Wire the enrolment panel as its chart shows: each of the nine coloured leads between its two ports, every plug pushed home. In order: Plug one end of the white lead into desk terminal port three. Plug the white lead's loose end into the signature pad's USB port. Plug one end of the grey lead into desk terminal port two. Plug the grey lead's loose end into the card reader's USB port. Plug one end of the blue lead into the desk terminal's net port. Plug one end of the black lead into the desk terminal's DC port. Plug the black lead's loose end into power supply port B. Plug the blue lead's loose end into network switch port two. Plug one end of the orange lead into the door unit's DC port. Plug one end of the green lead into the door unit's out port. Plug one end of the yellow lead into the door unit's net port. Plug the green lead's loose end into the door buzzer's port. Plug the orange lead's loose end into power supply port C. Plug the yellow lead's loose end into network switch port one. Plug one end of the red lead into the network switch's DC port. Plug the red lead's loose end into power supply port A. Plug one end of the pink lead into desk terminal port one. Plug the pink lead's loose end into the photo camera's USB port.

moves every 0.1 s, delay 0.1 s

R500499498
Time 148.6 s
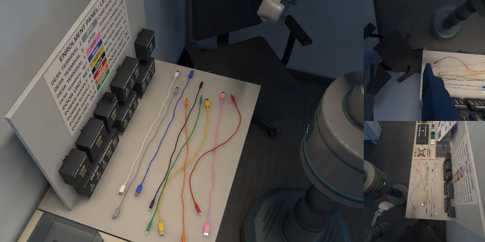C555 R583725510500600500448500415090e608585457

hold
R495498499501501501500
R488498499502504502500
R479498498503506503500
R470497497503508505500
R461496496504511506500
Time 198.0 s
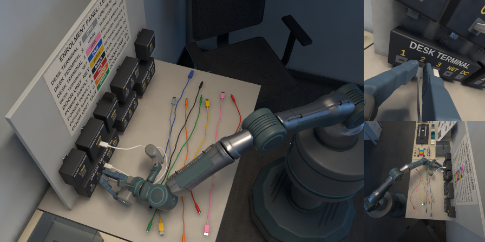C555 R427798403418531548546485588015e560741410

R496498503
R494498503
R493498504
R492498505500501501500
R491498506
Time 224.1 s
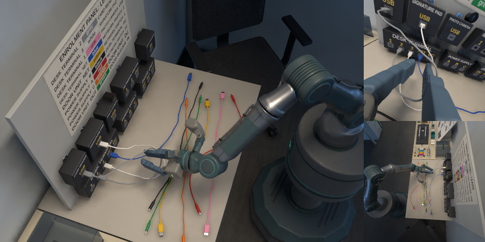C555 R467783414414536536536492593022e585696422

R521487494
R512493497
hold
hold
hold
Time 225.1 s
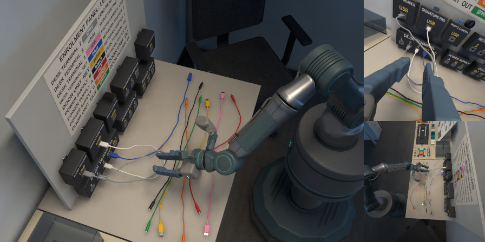C555 R476778407414544527525489596040e595688424

R507501480500483489500
R507501481499482490500
R507501482498481491500
R506501482498481492500
R505501482498481494500
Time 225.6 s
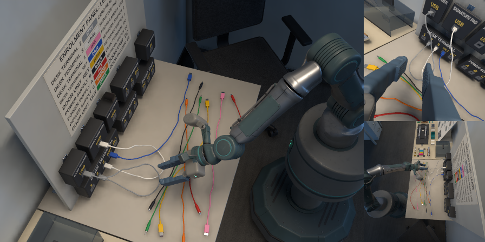C555 R479780397420559501493488599040e599684429

R504502481498481495500
R503502483498481495500
R502502484498481496500
R501502485497481498500
R501502485497482499500
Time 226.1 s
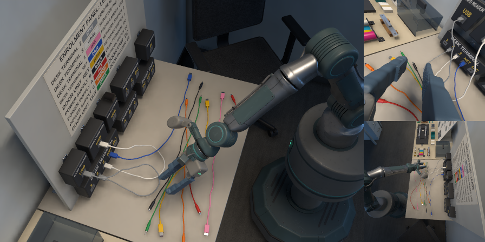C555 R480781387430566473459494591040e598684433

R500501486496483500500
R501501486495483501500
R500502487495483502500
R500501487495483503500
R500501488494483503500
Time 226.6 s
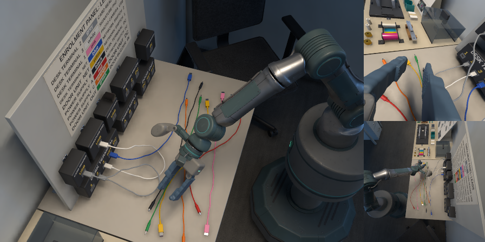C555 R480783380442563449433499574040e591687436

R501501489494485504500
R500501491495487504500
R501499492495490504500
R501499494496492503500
hold
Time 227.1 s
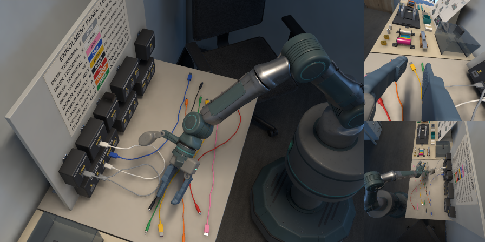C555 R479784374454555430417500555040e583693438

R501499499
hold
hold
R494511503502498497504
R487524506503496495500
R483537508505496493500
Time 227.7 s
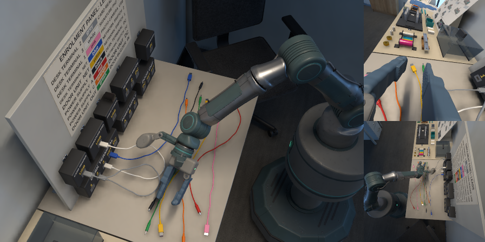C555 R478786374457554428414501552040e581695438

R486539507505496493500
R494534504504497495500
R499526502503498496500
R502517501
R501512501
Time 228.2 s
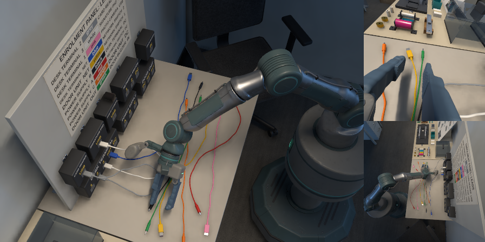C555 R472804376468563429411507546044e569707437

R498508502
R493506504
R488503507
R485504509
R488504507
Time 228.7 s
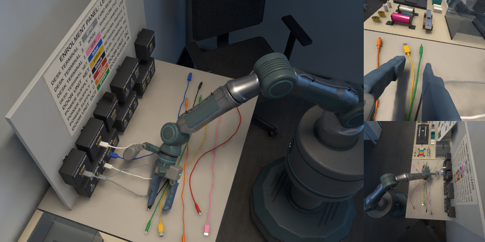C555 R470807378468563429411507546044e566711438

R493503505
R498498502499501501500
R500492501498501503500
R500486500494502506500
R498483500491503509500
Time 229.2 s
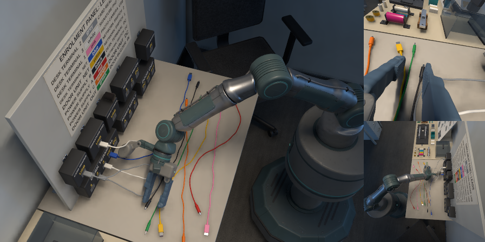C555 R465807380467562429412506546044e564713439

R495488502490505512500
R492493503491506513500
R491496504493508514500
R492497504495509514500
R494498503497509512500
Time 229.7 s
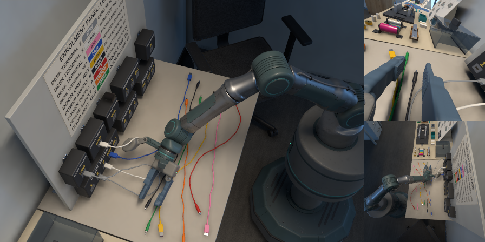C555 R462802381450543425416496554044e565712440

R495499503498508509500
R497499502499505505500
hold
hold
hold
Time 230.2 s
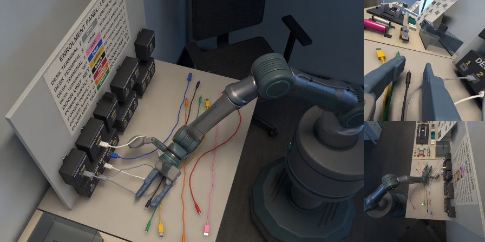C555 R459802382437534430423487563044e565712439

hold
hold
R502498500
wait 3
R505501499500495501472
R509504498500491501500
R511506497500489500500
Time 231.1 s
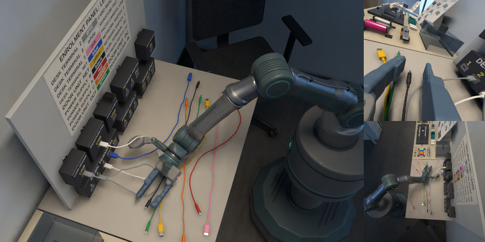C555 R460803381438534429422486561042e565712439

R511506496500489500500
R509506498500491500500
R507508499500493500500
R504506499
R502506500
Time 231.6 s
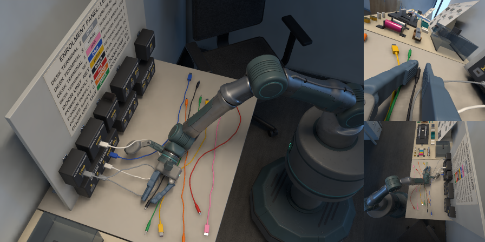C555 R464807380451534420413486547016e562717441

R501506500
R501505500
hold
R501503500
hold
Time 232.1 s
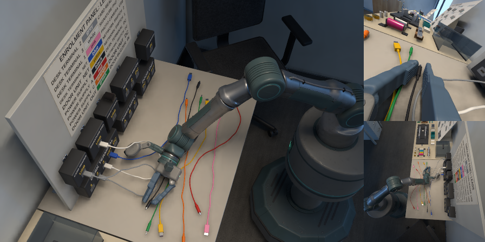C555 R465809380452533419412487546015e560719441

hold
hold
R501503500501500500485
hold
hold
hold
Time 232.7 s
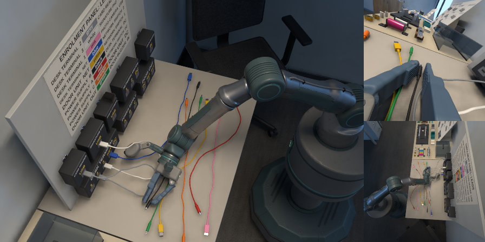C555 R465809380453534419412487546009e560719441

hold
hold
R505497498
R512489493
R525481484
R537477477500501500500
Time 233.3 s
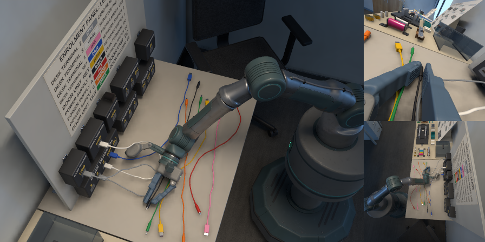C555 R466809379452534419412487546008e562717441

R543475478502502497500
R542469487504504494500
R533465502506507491500
R522466515508510489500
R512472523509512488500
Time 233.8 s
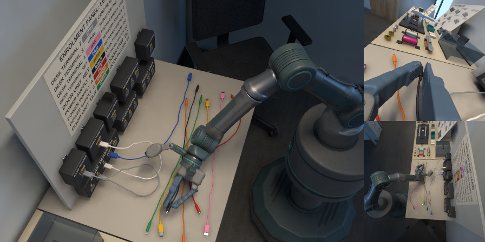C555 R485795371449541424415491552008e579697436

R505479526510514489500
R502486526509516490500
R501489525508517492500
R500491526508517493500
R499494526508518494500
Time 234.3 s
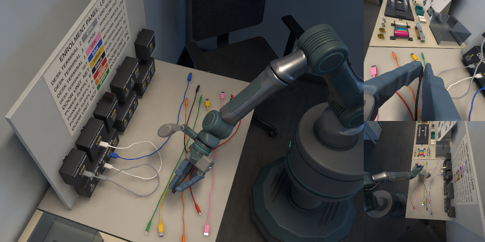C555 R488786383442561445429497571008e595684438

R498496526507519496500
R498497525506519498500
R498497525506519499500
R498498525505519501500
R498498524504518502500
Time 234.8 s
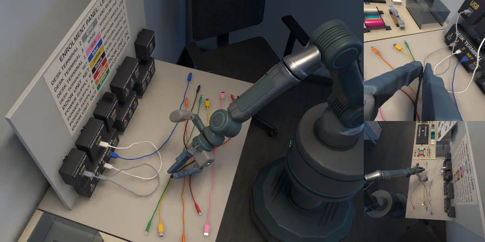C555 R487784396433569473455492589008e602681438

R497499524503518504500
R496499524503518506500
R494499523503517507500
R491500523502517508500
R487501524501516509500
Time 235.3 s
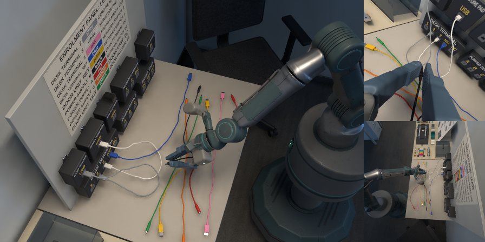C555 R485784409424565500486484598008e602681435

R482503523501516510500
R476506523500515511500
R469510522500514511500
R462513522500513511500
R457515520499511511500
